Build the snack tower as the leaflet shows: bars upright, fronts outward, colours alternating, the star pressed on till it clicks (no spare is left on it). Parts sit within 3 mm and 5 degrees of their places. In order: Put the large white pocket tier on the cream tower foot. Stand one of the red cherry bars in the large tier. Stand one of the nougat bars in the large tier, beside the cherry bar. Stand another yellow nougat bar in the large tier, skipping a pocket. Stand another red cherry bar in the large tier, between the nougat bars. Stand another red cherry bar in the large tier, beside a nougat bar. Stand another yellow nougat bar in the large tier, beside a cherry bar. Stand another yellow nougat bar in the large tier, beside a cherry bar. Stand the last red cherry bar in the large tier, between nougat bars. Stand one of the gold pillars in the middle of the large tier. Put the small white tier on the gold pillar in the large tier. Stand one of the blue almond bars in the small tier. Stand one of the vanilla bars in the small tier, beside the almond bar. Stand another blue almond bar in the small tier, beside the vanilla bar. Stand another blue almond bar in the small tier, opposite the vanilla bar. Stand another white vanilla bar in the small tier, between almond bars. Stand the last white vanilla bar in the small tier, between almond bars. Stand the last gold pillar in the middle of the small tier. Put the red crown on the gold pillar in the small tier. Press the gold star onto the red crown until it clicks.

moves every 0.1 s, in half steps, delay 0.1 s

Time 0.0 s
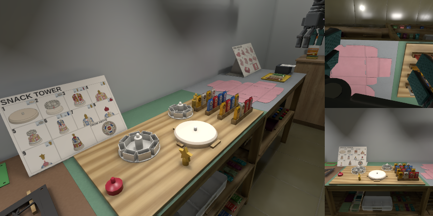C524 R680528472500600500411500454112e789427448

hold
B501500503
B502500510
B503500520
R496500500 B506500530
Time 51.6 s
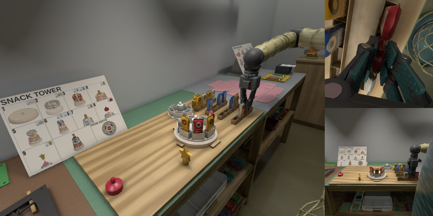C524 R606592455501600499567499426015e702523525

R499402498
R492392496502504499500
R482398491501512497500
R452424479499534498500
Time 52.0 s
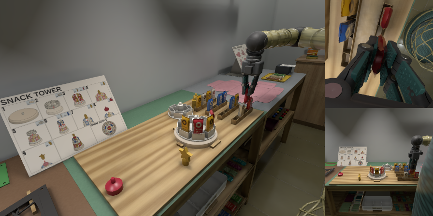C524 R605573455500600499566500425015e703521525

R423452467499556498500
R402476457502572499500e381406487
R390492450500580500500
R386500448498584501500
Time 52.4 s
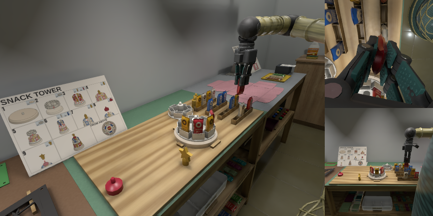C524 R590561449502600500533499406015e683503524

R385500449501586502500
R385500449501586502500e380438453
R384500448499586503500e386450448
R385500449499586503500e389454442
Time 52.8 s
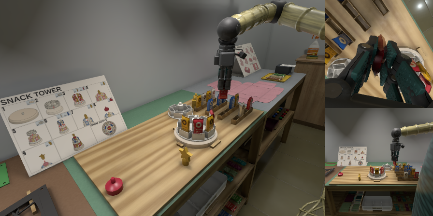C524 R565561438502600500469501405015e654485514

R386498451501586502500e393456437
R388500450501586502500e397464431
R385500449502586503500e401470427
R389502451502584503500e407476425
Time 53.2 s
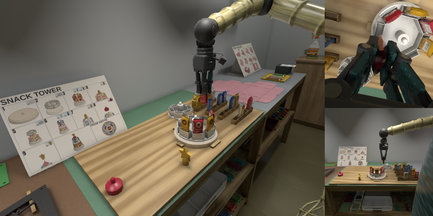C524 R540561427502600499417502444015e630476500

R396502456499578503500e418480427
R422506465499558503500e439490444
R451510477499536503500
R477508491499518503500
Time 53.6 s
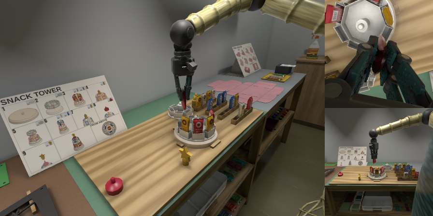C524 R518561417502600499400502497015e611472484

hold
hold
hold
R501516502
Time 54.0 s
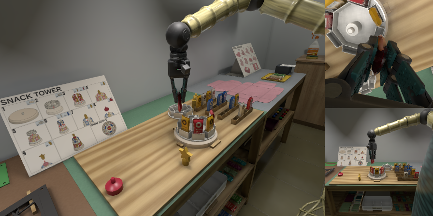C524 R515562416501600499400501505015e609472482

R501536502
R501554502e489524502
R500562500e484530501
R500556500e487526502
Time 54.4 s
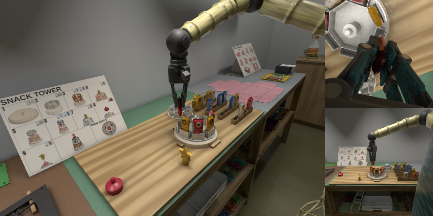C524 R515570416501600499400501505015e607474482

R502546499e490518499
R502538499e493514500
R500534500e493514500
R499528498e493514500
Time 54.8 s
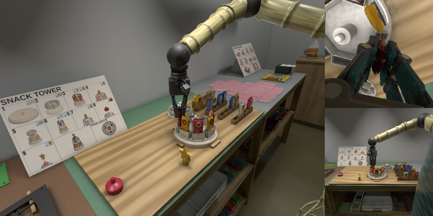C524 R515581416501600499400501505015e605479482

R499520498
R502510499
hold
hold
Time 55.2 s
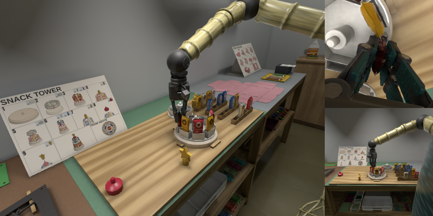C524 R515585416501600499400501505015e604481482

R500502500500500500500
R500502500500500500511
hold
hold
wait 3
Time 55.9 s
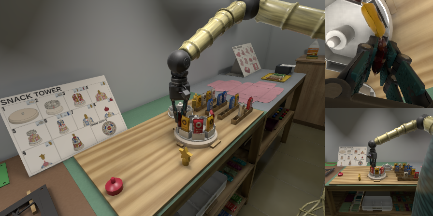C524 R515585416501600499400501505016e604481482

R499496498
R499480498
R500460500
R503440501e518476505
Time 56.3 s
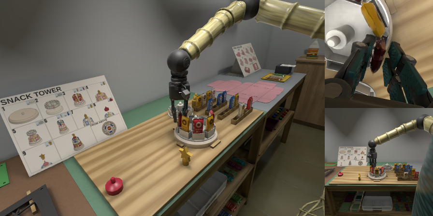C524 R515584417501600499400501505026e604480482

R507430507500504500508e524474511
R521448532500510500500e538480525
R535476556500516500500e551490541
R553494580500522500500e568500556
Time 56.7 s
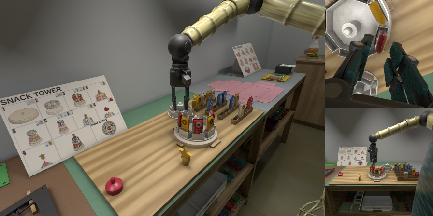C524 R517571420500600499400500509035e610475485

R562498598502526499500e584504565
R570498602501528497500e592510566
R570498602499530498500e594512562
R569500603500530500500e599514559
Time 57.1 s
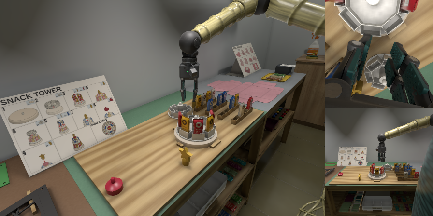C524 R530571440500600499404500527034e628476499

R567500604502528499500e600524556
R567498602501528497500e599532552
R568498603501530497500e601536548
R570500605502530499500e602542542
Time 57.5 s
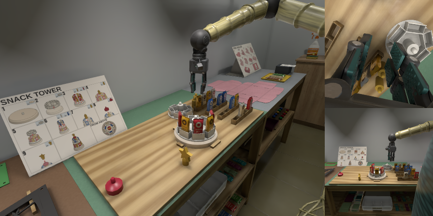C524 R546571463500600499412501548034e651481512

R567502604502528499500e599548537
R566516600503528498500e593556532
R562532593503526498500e583562527
R545540568502520499500
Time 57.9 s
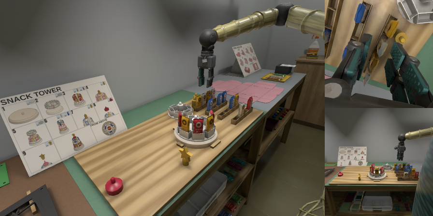C524 R561572486500600499425501566034e674493521

R530538545502514499500
R513524520
hold
hold
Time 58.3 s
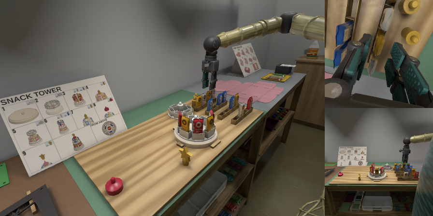C524 R568580497500600499432501574034e683501524

hold
hold
hold
R499520503
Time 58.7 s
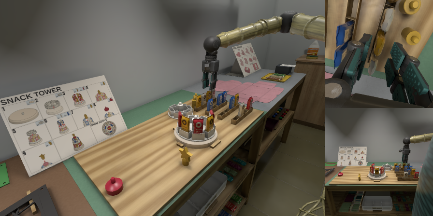C524 R568580496500600500432500574034e683501523

R501542504
R501554502
R499550498500500500500
R499538496
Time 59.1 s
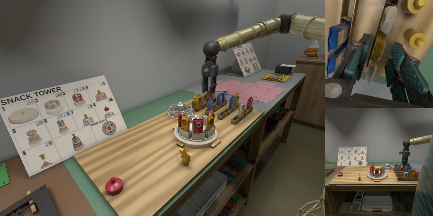C524 R568588497501600499432501574034e681502524

R501526497
R502512499
R502502499500500500474
hold
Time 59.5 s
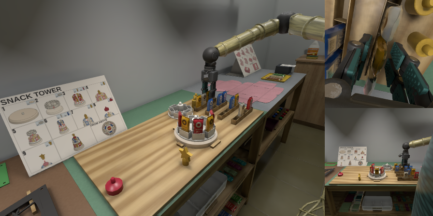C524 R568594497501600499432501574034e679502523

hold
hold
R500496500
R500482500
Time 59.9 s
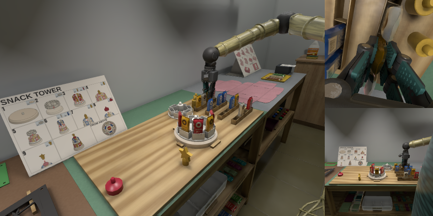C524 R568594497501600499432501574015e679502523

R499462498e513502501
R501432497e517498501
R501406497e517492501
R497394495500496500500
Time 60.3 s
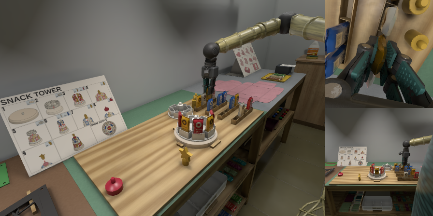C524 R568586497500600499432501574015e682502524

R492398488500488500500
R482422473502468499500
R470452455501444497500
R459478441499426498500
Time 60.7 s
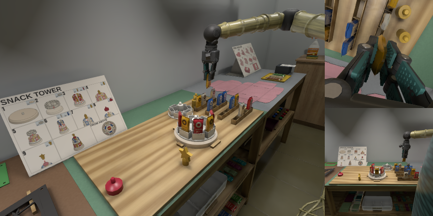C524 R566565494500600499424500565015e682497523

R454492434500416500500e438466483
R455498432498412501500e435472481
R455500432498410501500e436472480
R454500430498410501500e435474478
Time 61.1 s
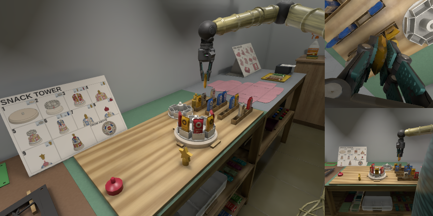C524 R557562480501600500400501508015e668487519

R452500428498412501500e434478477
R454500430498412501500e435480474
R454500430498410501500e435486474
R454498430499410503500e436490473
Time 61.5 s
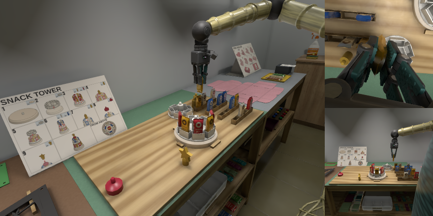C524 R546562465501600499418501443015e653482513

R453498433499410503500e438490472
R455500432498410501500e437494470
R454500430498412501500e436498468
R454500430498412501500e439502469
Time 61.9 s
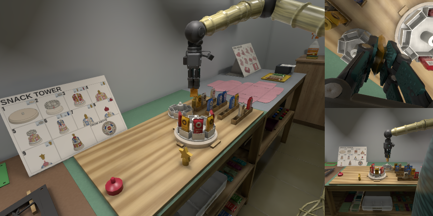C524 R536562450501600499474500403015e638480506

R455500432498410501500e436502465
R457500435501414502500e441504465
R459500438499420503500e446506466
R470500455498442501500e462504475
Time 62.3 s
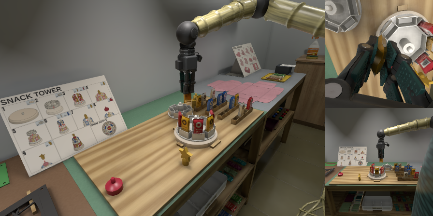C524 R525562435501600500540499408015e624480498

R481502472498464501500e476506485
R491502487501482502500e489506495
Re497502499
hold
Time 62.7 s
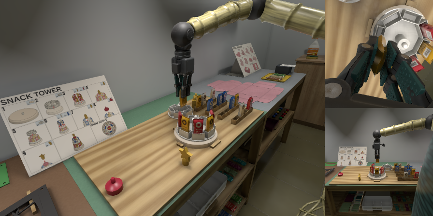C524 R520563428501600500567499426015e617481494

hold
R503516498
R506534498
R504552499
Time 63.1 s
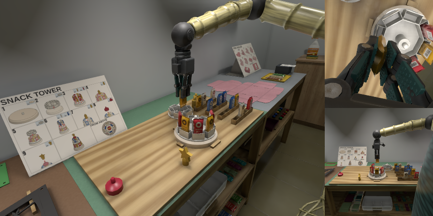C524 R521564428501600500567499426015e617481494

R500564500498500501500e491528504
R499558498e491530504
R501546497
R502538499500500500500
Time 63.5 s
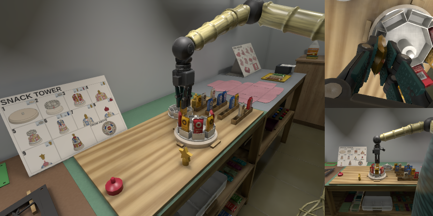C524 R521577428501600499567499426015e615486495

R502534499
R502528499
R502520499
hold
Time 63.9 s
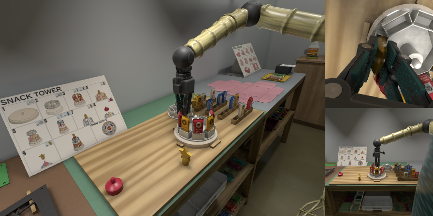C524 R521584428501600499567499426015e614489494

R499500498
hold
hold
R502500499500500500511
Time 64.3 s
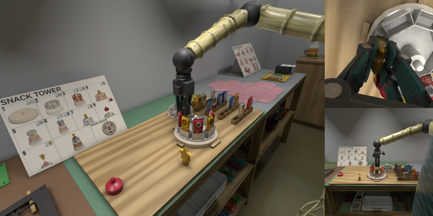C524 R521586428501600499567499426015e613489494

hold
hold
hold
R500496500
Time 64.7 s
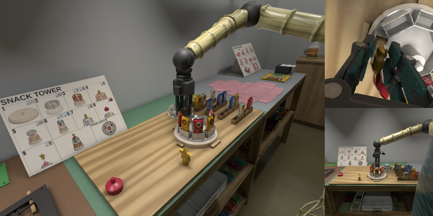C524 R521586428501600499567499426026e613489494

R500484500e505500504
R499466498e507492503
R500444500e511480502
R502432503500500500508e517474503
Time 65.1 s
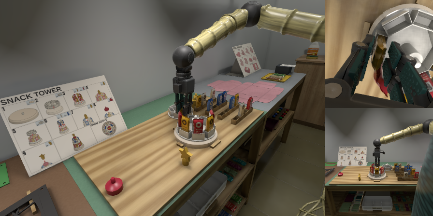C524 R521582428500600499567499426026e614489495

R512446518e529482514
R524468539e538494525
R537488567e558504541
R547498589e574510550
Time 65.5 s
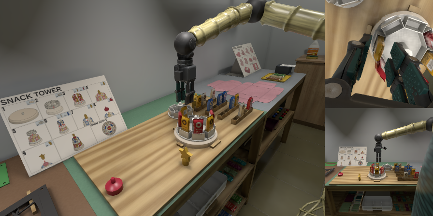C524 R524571433500600499567499426034e621485498

R552500597e580520552
R554498599e584524550
R554500599502500499500e586524546
R555504598e583528541
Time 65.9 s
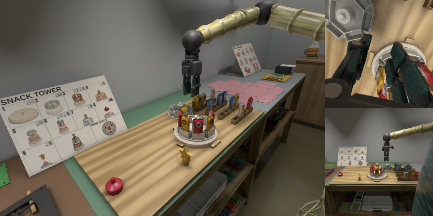C524 R535570454500600498567499426034e639489509

R553520594e578534537
R547538586e569536531
R535542563e550532522
R523536538
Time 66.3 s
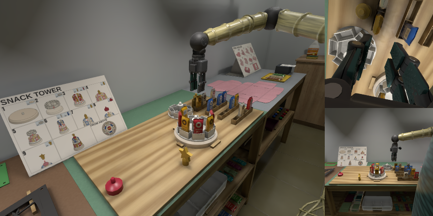C524 R547575474500600499567499426034e656496518

R510520515
R502504503
hold
hold
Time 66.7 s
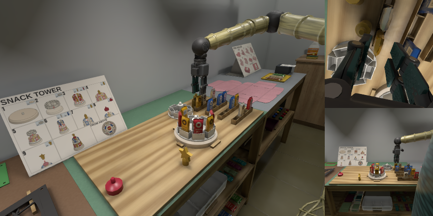C524 R550580480501600499567499426034e660499520

R499518498
R499538498
R500550500
R502550499
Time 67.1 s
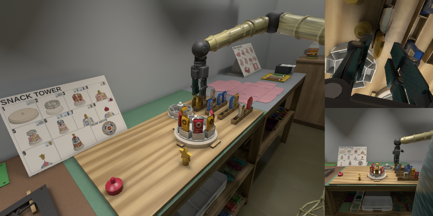C524 R550584480501600499567499426034e659500519

R501540497
R499526498
R500512500
R502502499500498500474
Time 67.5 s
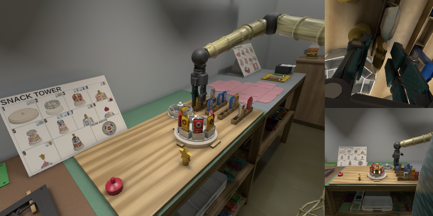C524 R549593480501600499567499426034e657502519

hold
hold
hold
hold
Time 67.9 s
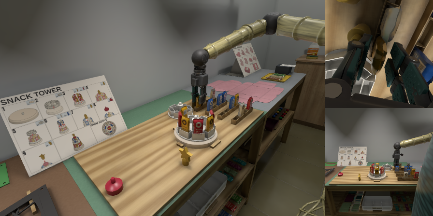C524 R550594480501600499568499426034e657502519

hold
hold
hold
R500498500
